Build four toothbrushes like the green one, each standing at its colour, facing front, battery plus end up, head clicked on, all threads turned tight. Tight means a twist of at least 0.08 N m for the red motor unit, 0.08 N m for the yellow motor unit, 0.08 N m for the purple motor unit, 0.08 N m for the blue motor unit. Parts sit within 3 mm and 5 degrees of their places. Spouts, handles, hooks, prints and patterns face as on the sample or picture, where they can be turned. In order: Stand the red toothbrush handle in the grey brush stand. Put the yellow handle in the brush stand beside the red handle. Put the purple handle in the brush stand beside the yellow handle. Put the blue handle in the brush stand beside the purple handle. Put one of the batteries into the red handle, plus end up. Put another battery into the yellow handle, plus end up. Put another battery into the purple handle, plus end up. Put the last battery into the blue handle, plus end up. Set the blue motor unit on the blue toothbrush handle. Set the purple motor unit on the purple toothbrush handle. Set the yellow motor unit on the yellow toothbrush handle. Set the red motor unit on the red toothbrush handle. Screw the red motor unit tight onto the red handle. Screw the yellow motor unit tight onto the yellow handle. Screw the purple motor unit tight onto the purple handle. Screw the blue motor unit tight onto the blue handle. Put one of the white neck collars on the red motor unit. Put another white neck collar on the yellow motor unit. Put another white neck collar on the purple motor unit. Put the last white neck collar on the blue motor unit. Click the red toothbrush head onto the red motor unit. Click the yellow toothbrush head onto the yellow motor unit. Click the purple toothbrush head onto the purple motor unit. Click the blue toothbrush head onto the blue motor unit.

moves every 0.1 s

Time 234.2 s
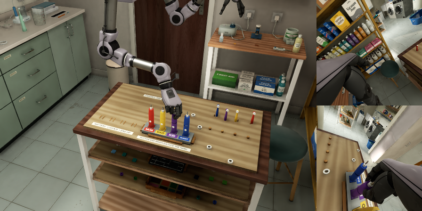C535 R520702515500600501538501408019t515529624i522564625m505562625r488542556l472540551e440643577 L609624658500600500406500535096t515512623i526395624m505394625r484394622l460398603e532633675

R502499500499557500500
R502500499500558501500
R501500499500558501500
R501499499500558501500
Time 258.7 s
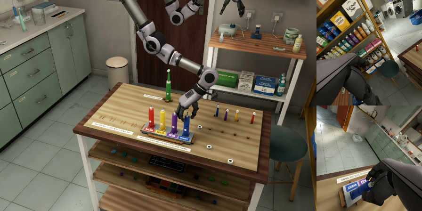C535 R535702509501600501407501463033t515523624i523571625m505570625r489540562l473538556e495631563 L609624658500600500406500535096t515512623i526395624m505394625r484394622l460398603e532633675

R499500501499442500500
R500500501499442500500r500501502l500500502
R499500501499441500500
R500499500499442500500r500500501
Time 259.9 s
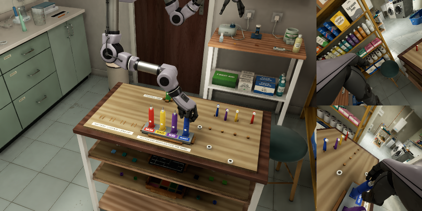C535 R534703510499600499594501467033t515523624i523570625m505571625r489540566l473537559e444641558 L609624658500600500406500535096t515512623i526395624m505394625r484394622l460398603e532633675

R501499499501443499500
R501499499501443499500
R501498499501441499500t500501500i500499500m500498500
R501498499501442500500t500505500i500495500m500495500
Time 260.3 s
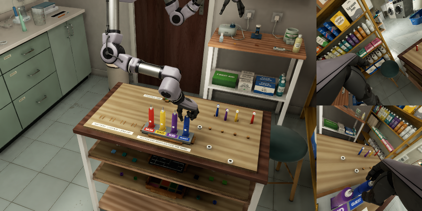C535 R534703509499600499589501545032t515523624i523570625m505570625r489540566l473537559e450634541 L609624658500600500406500535096t515512623i526395624m505394625r484394622l460398603e532633675

R501498499501444500500t500508500i499492500m500492500
R501498500502463500500t500509500i500495500m500495500
R501498501502484500500t500504500i500495500m500495500
Rt500503499i500498499m500498499
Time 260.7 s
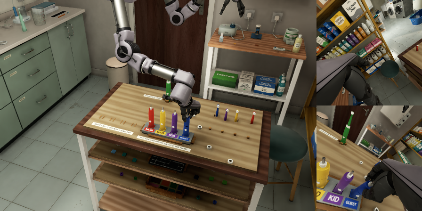C535 R535702509500600500554499584021t515529625i522565626m505565626r489540566l473537559e467630537 L609624658500600500406500535096t515512623i526395624m505394625r484394622l460398603e532633675

Rt501507498i500495499m500496498r500501498l500500498
R500500499500503500500t501513496i500494498m500494497r500500497
R500500499499521500500r500500497l500500497
R499500500499541501500t501513496i499492498m500493497r500500497
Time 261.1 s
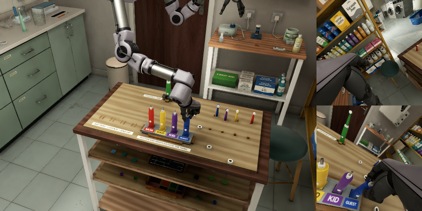C535 R535702509500600500562500578019t515530624i522564625m505564625r489540563l473538557e464631537 L609624658500600500406500535096t515512623i526395624m505394625r484394622l460398603e532633675

R498500501500554500500r500500497l500500498
R500500501500558499500r500500497l500500498
R501499501500557499500
R501499502500558499500i499493498r500501497l500501498
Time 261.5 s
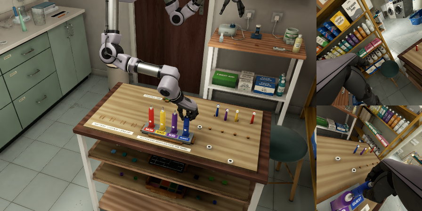C535 R534703509498600500599501512019t515529624i522563625m505563625r489540560l473538555e445637546 L609624658500600500406500535096t515512623i526395624m505394625r484394622l460398603e532633675

R501499501500557499500
R501500501499557499500r500501498l500501498
R502499500499557500500
R501500501499557500500r500501498l500501498
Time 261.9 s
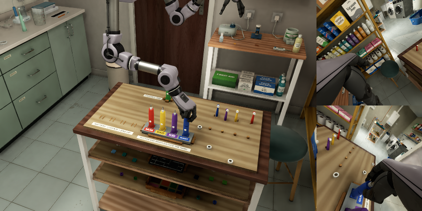C535 R535703510499600502578501438019t515529624i522563625m505563625r488541557l473539552e447642564 L609624658500600500406500535096t515512623i526395624m505394625r484394622l460398603e532633675

R502499500499558500500
R502500500499558500500
R502499500499558501500
R501499500500558501500
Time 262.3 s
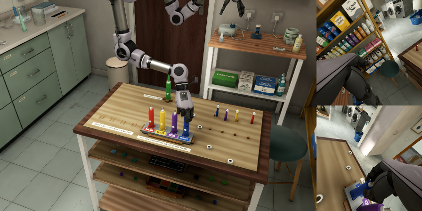C535 R535703509500600501509501400019t515529624i522563625m505563625r488542556l472539551e462644574 L609624658500600500406500535096t515512623i526395624m505394625r484394622l460398603e532633675

R501499500500558501500
R501499499500557501500
R501499499500558501500
R501499500500557501500t502511497i500495498m500495498r500501500l500501500
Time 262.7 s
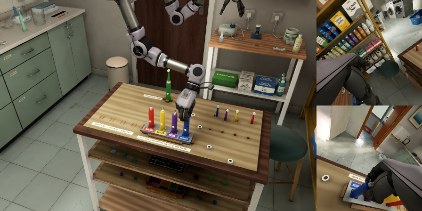C535 R535703509501600501434502425019t515529624i522563625m505563625r488542556l472539551e483638570 L609624658500600500406500535096t515512623i526395624m505394625r484394622l460398603e532633675

R500499499500557501500t501504499i500498499m500498499
R500499499500556501500t500499500i500501500m500501500r500499500l500499500
R500498500501538501500r500499500l500499500
R500498501501517501500i500501500m500501500
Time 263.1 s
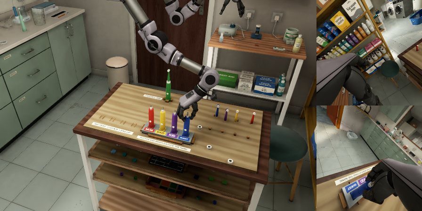C535 R535703509501600499401501486023t514527624i522565625m505565625r488542556l472539551e499627559 L609624658500600500406500535096t515512623i526395624m505394625r484394622l460398603e532633675

R499500501t500499500i500501500m500501500
Rt500498500i500503500m500503500
Rt500495500i501506500m500505500r500499503l500499502
R500500500500488500500r500499505l500499504
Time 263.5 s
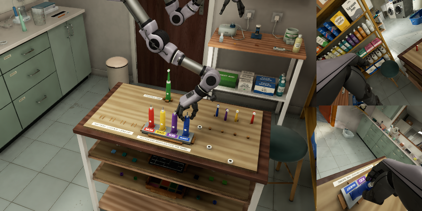C535 R535703509500600500401500489028t514525624i522568625m505568625r488542556l473539552e500626559 L609624658500600500406500535096t515512623i526395624m505394625r484394622l460398603e532633675

R500500501500467500500t501498500i500503500m500503500r500498506l500499505
R500501502500450500500r500499506l500499505
R499501502499443500500r500500505l500500504
R500500500499442500500l500500503
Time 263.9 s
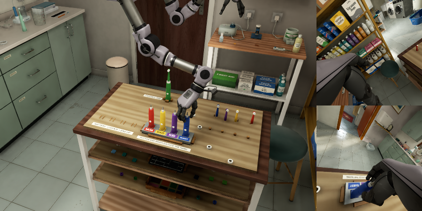C535 R535703509501600501424501435033t515523624i523571625m505571625r489540564l473538558e487636568 L609624658500600500406500535096t515512623i526395624m505394625r484394622l460398603e532633675

R499500501499443500500r500500502
R500500500499442500500
R499500501499442500500
R499499500499443499500
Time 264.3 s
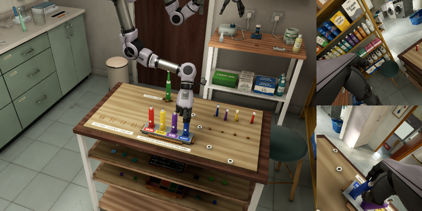C535 R535703510499600501494501400033t515523624i523571625m505571625r489540566l473538559e467643575 L609624658500600500406500535096t515512623i526395624m505394625r484394622l460398603e532633675

R499499500500442499500
R499499499500442499500
R500499499500443499500
R500499499500442499500
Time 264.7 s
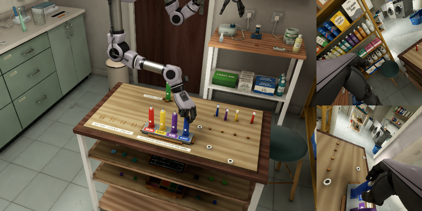C535 R535703510498600500568501427033t515523624i523571625m505571625r489540566l473538559e449643568 L609624658500600500406500535096t515512623i526395624m505394625r484394622l460398603e532633675

R500500499500443499500
R500499499500442499500
R500499499501443499500
R500499499501443499500
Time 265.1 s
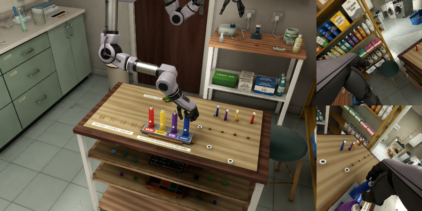C535 R534703510499600499600501498033t515523624i523571625m505571625r489540566l473538559e444638551 L609624658500600500406500535096t515512623i526395624m505394625r484394622l460398603e532633675

R501499499501443499500
R501498499501442500500t500503500i500497500m500497500
R501498499502442500500t500507500i499493500m500493500
R501498499502454500500t500509500i499490500m500490500
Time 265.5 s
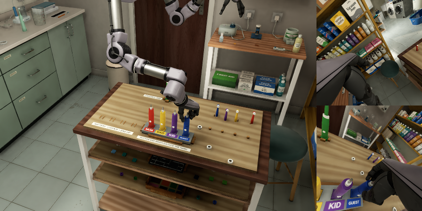C535 R534703509500600498571501571027t515526624i522568625m505568625r489540566l473538559e459632538 L609624658500600500406500535096t515512623i526395624m505394625r484394622l460398603e532633675

R501498500502475500500t500504500i500495500m500495500
Rt500499500i500499500m500499500
Rt500505499i500498499m500498499
Rt501511497i500495498m500496498r500500497l500500498
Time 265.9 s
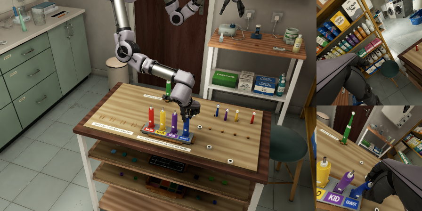C535 R535703509500600500554500584022t515527625i522564626m505564626r489540566l473538559e467630537 L609624658500600500406500535096t515512623i526395624m505394625r484394622l460398603e532633675

R501500500500511500500t501517495i499492498m500493497
R500500500500530500500t502521493i499490497m500491496r500500497l500500497
R499500501500544500500i499489497r500500497
R499500501500550500500t502521493i499488496m500489495l500500498
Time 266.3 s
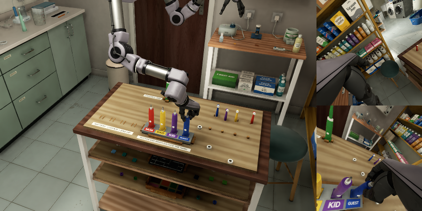C535 R535703509499600500580501560019t515530624i522564625m505563625r489540562l473538556e456633539 L608624658500600500406500535096t515512623i526395624m505394625r484394622l460398603e532633675

R501499501500550500500r500500497l500500498
R501499501500550499500r500501497l500500498
R500499501500551499500
R501500501500551499500t503521493i499489497m500490496r500501498l500501498
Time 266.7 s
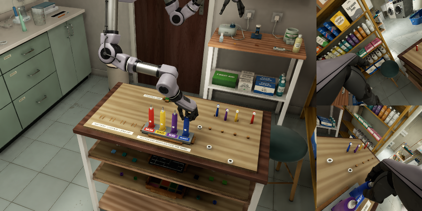C535 R535703510499600501600501494018t514530624i522563625m505563625r488541558l473538554e444638551 L609624658500600500406500535096t515512623i526395624m505394625r484394622l460398603e532633675

R501500501499550499500
R501499501499550500500r500501498l500501498
R501500501499551500500
R502500500499552500500
